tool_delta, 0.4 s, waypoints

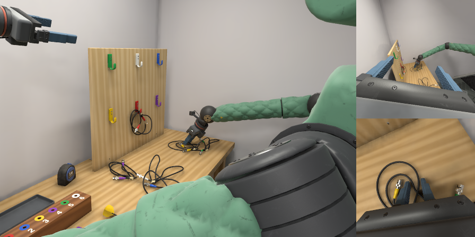R 78 506 1351, -44 84 32, 59 0 81, 28. L -307 -16 716, 59 7 81, 76 31 -58, 110. Base. Camera 522, 1 27 96, 100 -5 0

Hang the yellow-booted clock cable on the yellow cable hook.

R500501500500500500472 L500500500500500500500
